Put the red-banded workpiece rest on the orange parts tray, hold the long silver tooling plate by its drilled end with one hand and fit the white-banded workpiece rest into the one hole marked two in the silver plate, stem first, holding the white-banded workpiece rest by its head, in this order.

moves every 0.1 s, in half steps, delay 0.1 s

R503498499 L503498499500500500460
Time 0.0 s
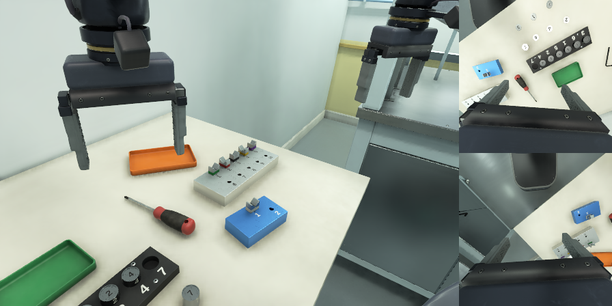C530 R579544387500600500407500463110e647476350 L470550332500600500407500463110e525476278

L506502507502504501460
L510510520506508501460
L520526547513518502500
L531542575521530501460
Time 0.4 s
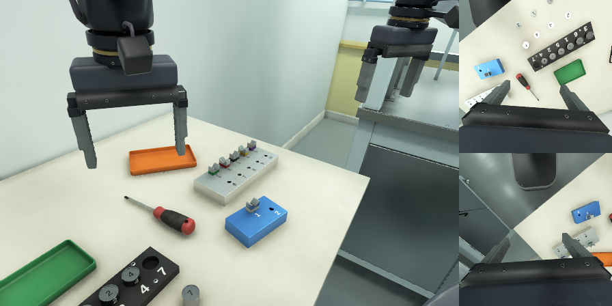C530 R579544387500600500407500463110e647476350 L471552335500600503406500466098e525476278

R503500499 L542554598528540502460
L544560607530544501471
L546562613531546499500
L547562611532546498500
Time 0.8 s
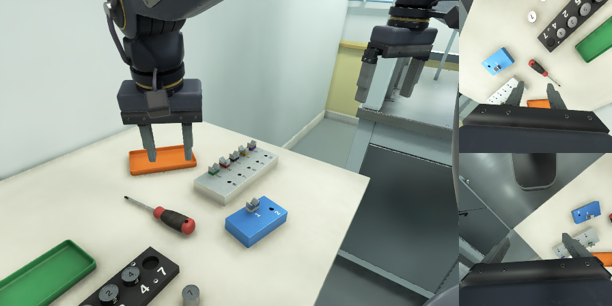C530 R579544387500600500407500463110e647476350 L480565358504597524400504499047e520479285

L550562610533544496500
L550562610533544496500
L550564613532546493500
L551566611532546493500
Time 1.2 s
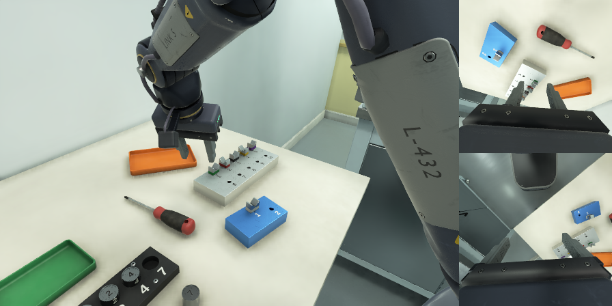C530 R579544387500600500407500463110e647476350 L490578381518590541405504532047e510488295

L549562606531544490500
L547558598531540490500
L537546580524532491500
L526530552516522494500
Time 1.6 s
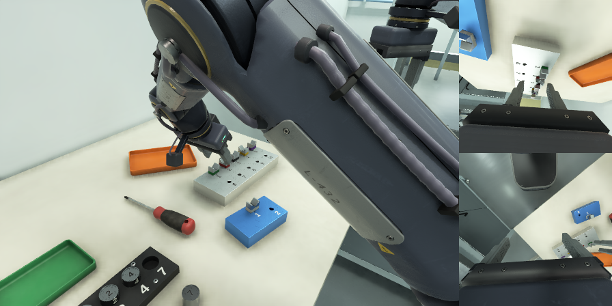C530 R579544387500600500407500463110e647476350 L498589399534580549417502555047e500501304

L516514527510512498500
hold
hold
L501498498500500500500
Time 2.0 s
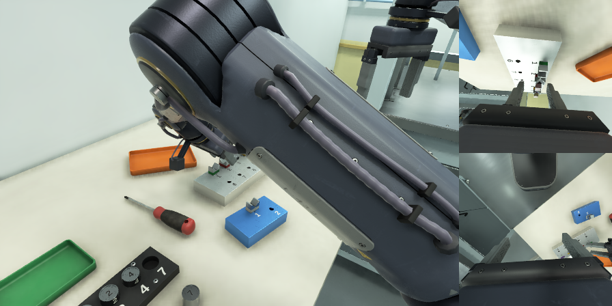C530 R579544387500600500407500463110e647476350 L501592405540577551421500562047e496509309

hold
hold
L504500506
L503502517
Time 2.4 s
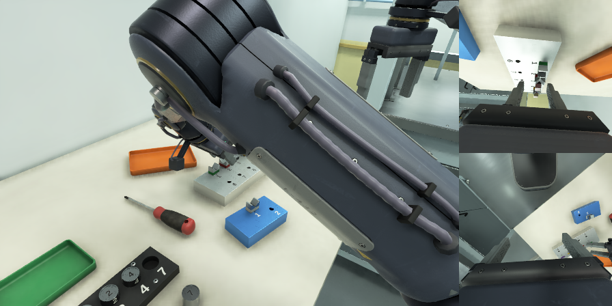C530 R579544387500600500407500463110e647476350 L501592405540577550421500562047e496509309

L503512521
L502526519
L502532510
L501526503
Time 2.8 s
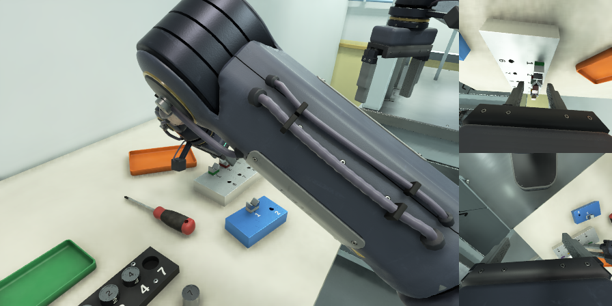C530 R579544387500600500407500463110e647476350 L501597409540577550421500562047e496514313

L501516498
L503506499
hold
L503498499500500500460
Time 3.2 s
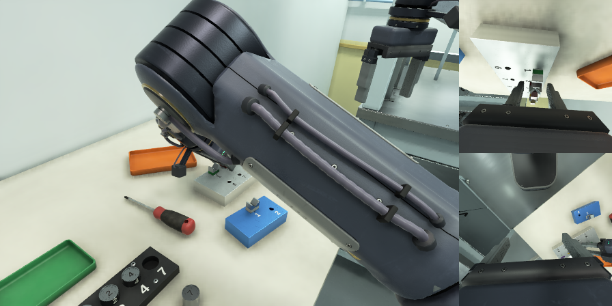C530 R579544387500600500407500463110e647476350 L501599409540577550421500562047e495515314

L501498498500500500460
L501498498500500500460
hold
hold
L503498499500500500469
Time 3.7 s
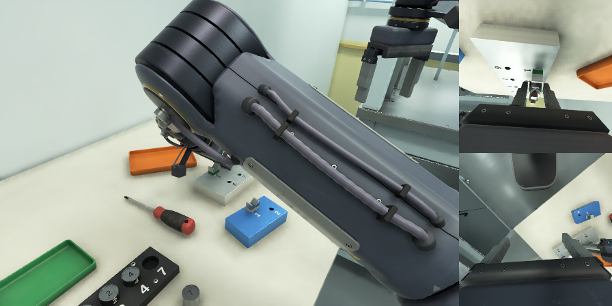C530 R579544387500600500407500463110e647476350 L501599409540577550421500562025e495515314

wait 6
L503496499
hold
hold
L504484497
L504470497
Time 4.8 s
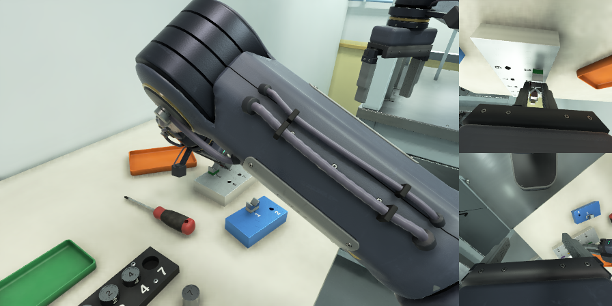C530 R579544387500600500407500463110e647476350 L501599409540577550421500562024e495515314

L505454498
L503448499499502502500
L496440500495508506500
L486440502489514515500
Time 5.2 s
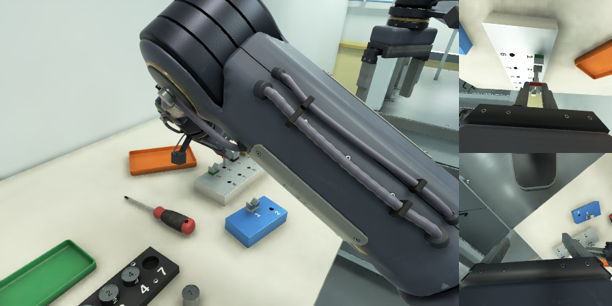C530 R579544387500600500407500463110e647476350 L500589409539578549423500563024e498509313

L471462504480524528500
L462492506472532540500
L455510507467538546500
L450514507466540548500
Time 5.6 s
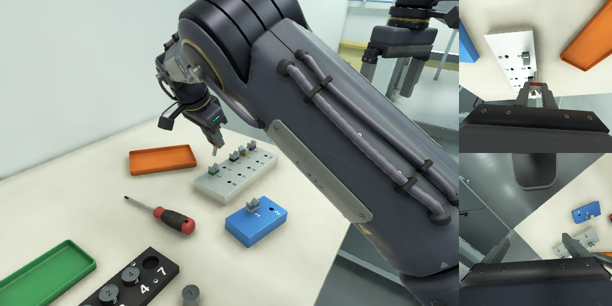C530 R579544387500600500407500463110e647476350 L493585410526593526438495578024e505510324

L447514510470540550500
L444512511472538553500
L442510515476538555500
L441510521480540557500
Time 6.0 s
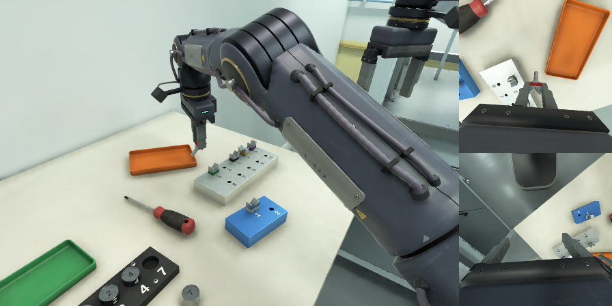C530 R579544387500600500407500463110e647476350 L483587412500600505460495592024e512517336

L440512524484540557500
L438510528488540558500
L435508529491540560500
L439512531493538556500
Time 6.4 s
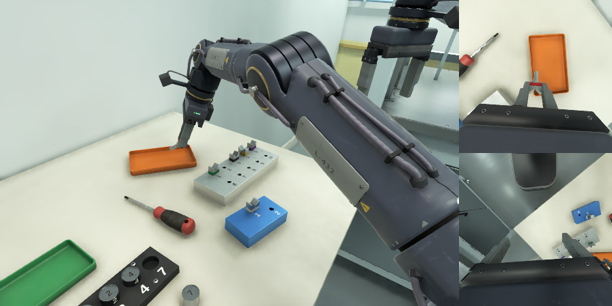C530 R579544387500600500407500463110e647476350 L470590418462592500488495599024e521523345

L446526530495536553500
L455542525495530544500
L473546516498520528500
L488542506
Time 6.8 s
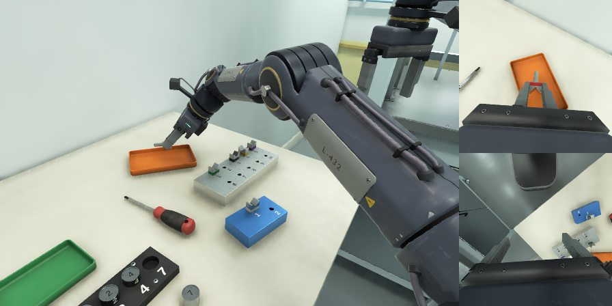C530 R579544387500600500407500463110e647476350 L459595423434575508512500599024e526526349

L498522499
L502508496
hold
hold
L501512498
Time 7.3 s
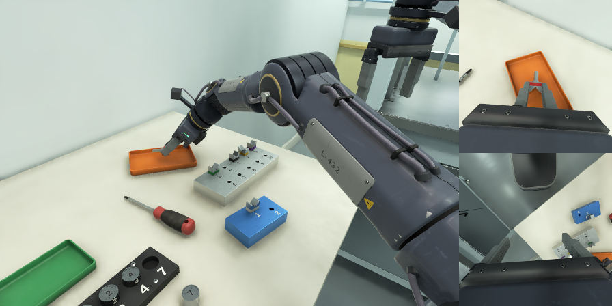C530 R579544387500600500407500463110e647476350 L459600424433573510514500599024e526529350

L501526498
L501534498
L501528498499500502515
L502516496
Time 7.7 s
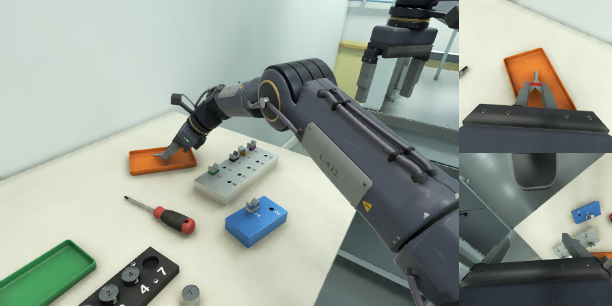C530 R579544387500600500407500463110e647476350 L459604424433573510514500599024e526532351

hold
hold
hold
hold
L501484498
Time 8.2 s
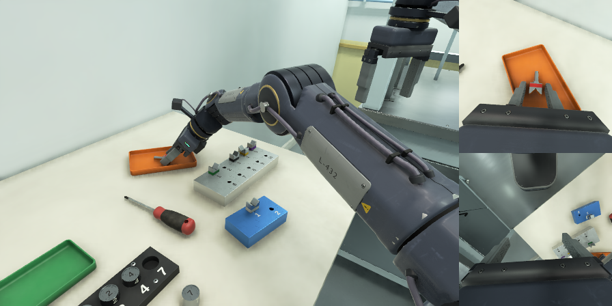C530 R579544387500600500407500463110e647476350 L459607424432573509514500599039e526534351

L504468497501500498500
L517444497501494494500
L538434494501486489540
L575444487503470479540
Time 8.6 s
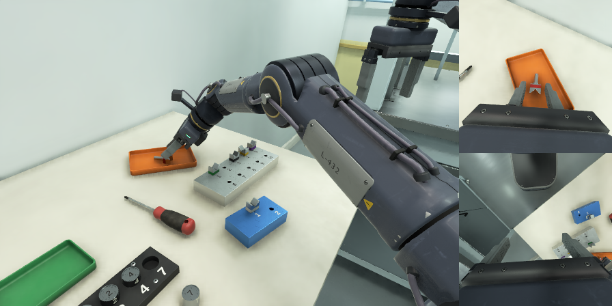C530 R579544387500600500407500463110e647476350 L461599424434575508511500599039e526530350

L608464483504454469540
L628478483506446461540
L629486489508446460540
L631490496512444461540
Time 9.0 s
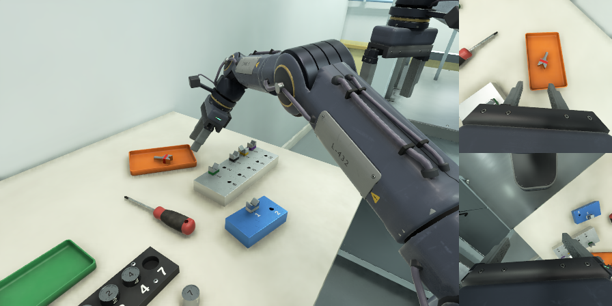C530 R579544387500600500407500463110e647476350 L482592421453588493480497598059e531526351

L626494505514446462540
L626498515517446464529
L618500523519446465500
L611502528520450467500
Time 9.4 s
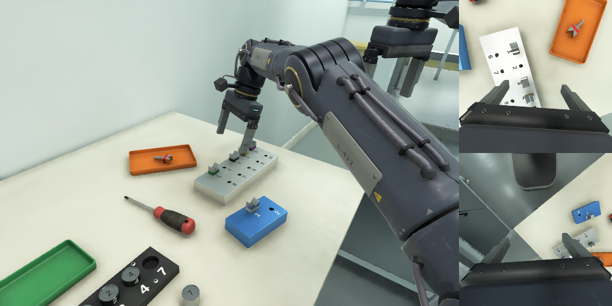C530 R579544387500600500407500463110e647476350 L507591423480597490444497583110e535525352

L595502528519456474500
L568502519513468482500
L541500511509480486500
L519500502
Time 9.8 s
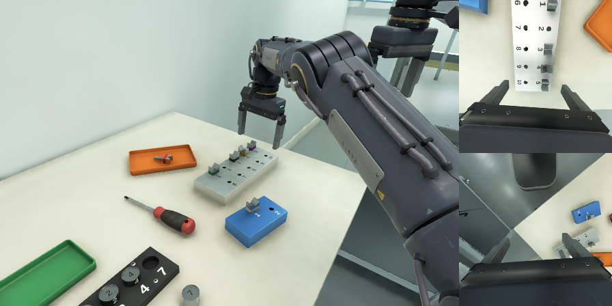C530 R579544387500600500407500463110e647476350 L524592429498600498423499564110e537523352

L507498499504496497500
hold
L501498498500500500500
hold
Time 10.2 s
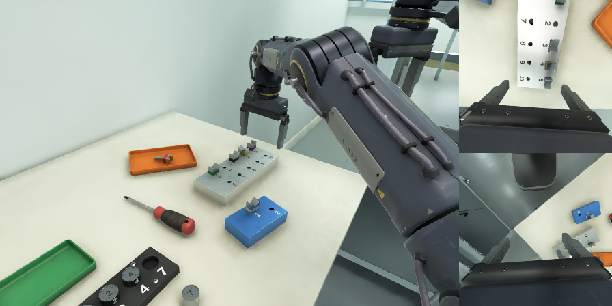C530 R579544387500600500407500463110e647476350 L526592429500600500421500562110e536522352

hold
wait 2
L500498496
hold
hold
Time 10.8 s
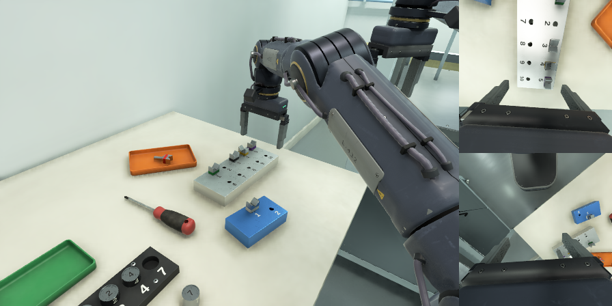C530 R579544387500600500407500463110e647476350 L526592429500600500421500562110e536523352

L499498497
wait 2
L501508498
L499520497
L499542497
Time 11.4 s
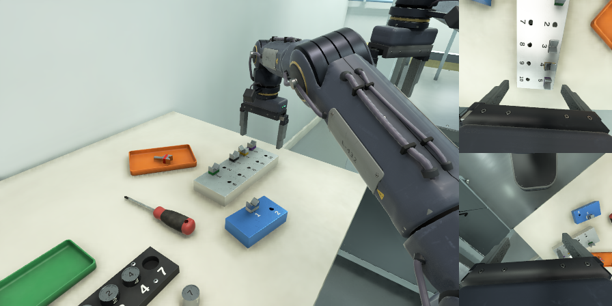C530 R579544387500600500407500463110e647476350 L526592429500600500421500562110e536523352

L498554499
L501556498
L501544498
L501532498
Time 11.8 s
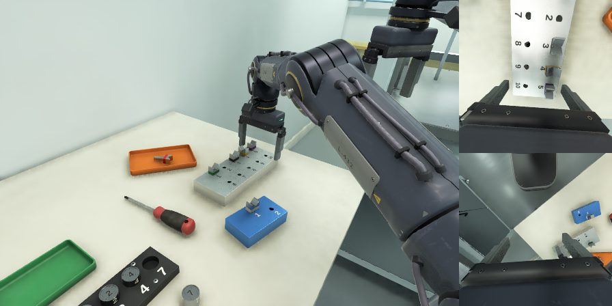C530 R579544387500600500407500463110e647476350 L525602429500600500421500562110e536527353

L501520498
L501510498
hold
hold
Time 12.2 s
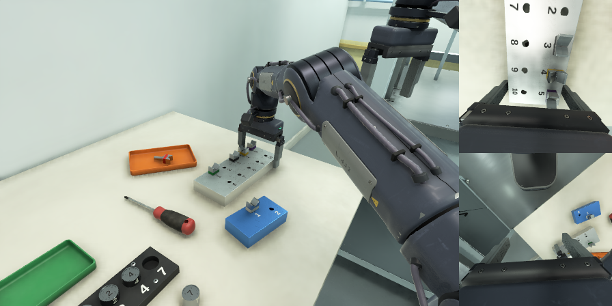C530 R579544387500600500407500463110e647476350 L525607429500600500421500562110e535529354

L502498496500500500460
L502496496500500500460
L501496498500500500460
L501498498
L501500498500500500460
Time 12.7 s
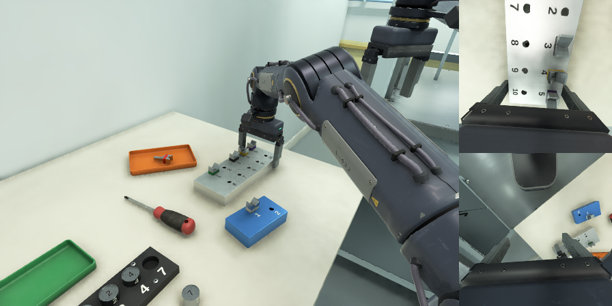C530 R579544387500600500407500463110e647476350 L525607429500600500421500562100e535529354

L501500498500500500490
L501500498500500500490
L501500498500500500490
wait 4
L503498495500502500500
L506498492500506500500
L510498487500514500500
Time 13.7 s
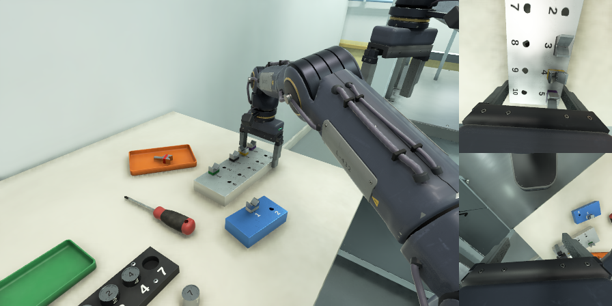C530 R579544387500600500407500463110e647476350 L525607429500600500422500562100e535529354

L518498482500520500500
L523498475500528500500
L527498471500534500500
L525498472501532498500
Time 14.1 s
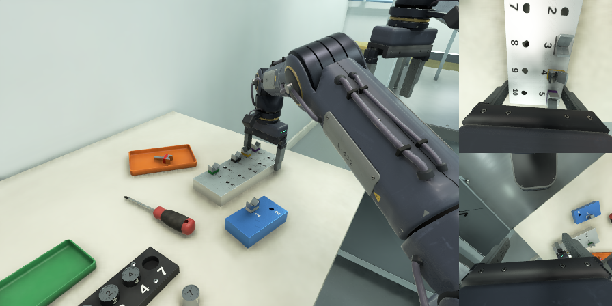C530 R579544387500600500407500463110e647476350 L528607426500600500430500572100e535524352

L520496476501528498500
L512496484500520500500
L510496489500514500500
hold
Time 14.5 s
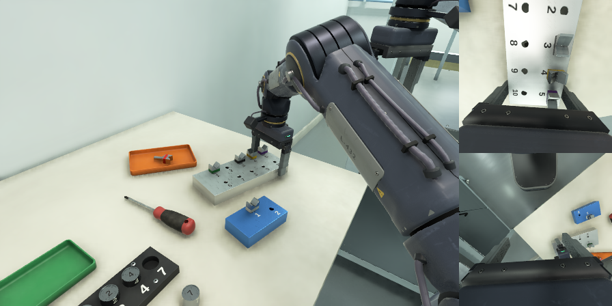C530 R579544387500600500407500463110e648476350 L532608422500600500441500581100e534519349

hold
hold
hold
L503496499500504500510
hold
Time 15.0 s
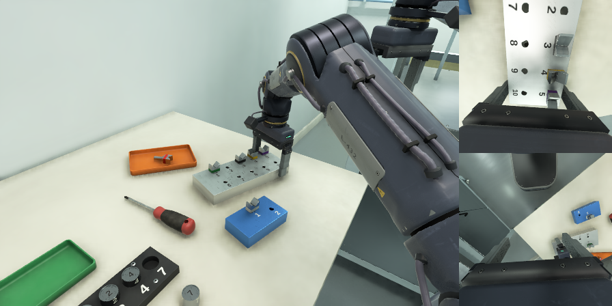C530 R579544387500600500407500463110e647476350 L532608421500600500443500582100e534518349

hold
hold
L499490497
L499476497
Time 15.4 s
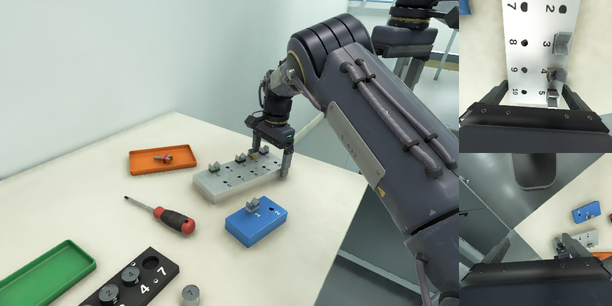C530 R579544387500600500407500463110e647476350 L532607421500600500444500583110e534518349

R497502501500504500500 L499450497
R491510505497510501500 L500424496501502498500
R476524513491520500500 L496418480501514494460
R459542525487534500500 L488438455502534487460
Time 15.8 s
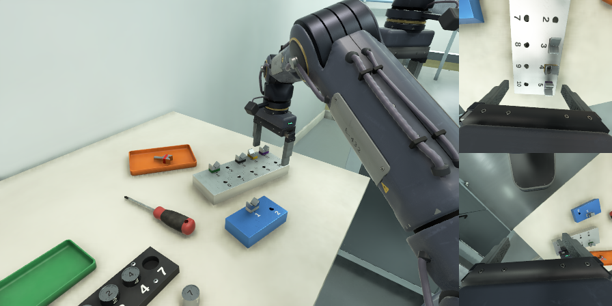C530 R577545388500600498406499467110e646476351 L532596421501600501445500584110e534514347

R443558537482546500500 L482466431505552480460
R432568545479554501500 L479484419505562476500
R426574549476560504500 L478492412503566475460
R423576550475562506500 L479496410501566474465
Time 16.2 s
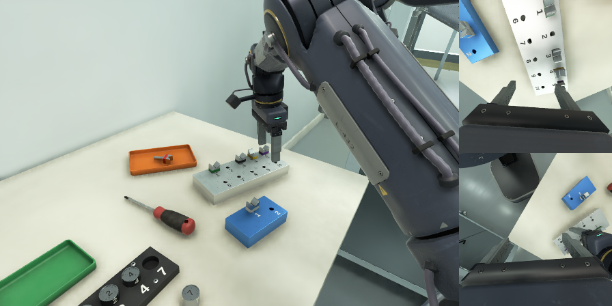C530 R565557396497599485400497500110e633484360 L528589407514599501480502598075e523504335

R424578552477562507500 L479498408499566473500
R421578553476562509500 L479500406497568474500
R422576552478560509500 L478500407493566477500
R424576552479560512500 L476500407491566476500
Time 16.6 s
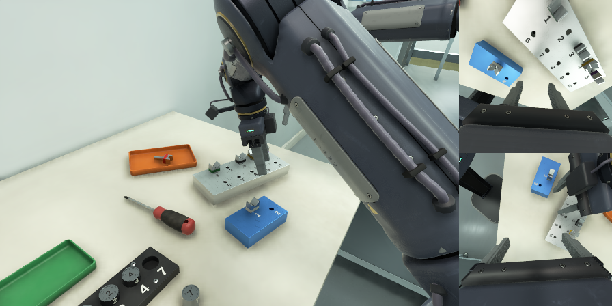C530 R549573407484595472410497543110e619502372 L524589389529595489527502596047e511503324

R427574552481558513500 L475500408489564477500
R431564547482552514500 L476500415490560480500
R446550539486542511500 L482500431490548484500
R463534527492530507500 L487500452493534488500
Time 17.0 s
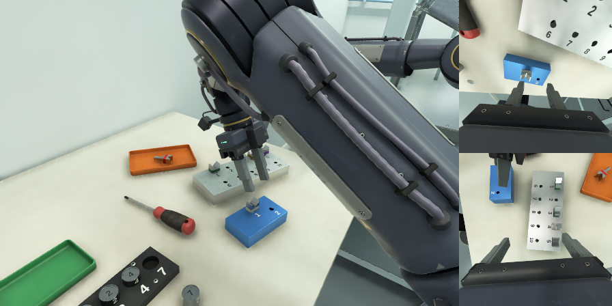C530 R534588417465589469433500574110e610522379 L518590371534589469566501575047e505505318

R482516514497516505500 L497498474496518494500
R494506504 L499498488
R500500500499502502500
hold
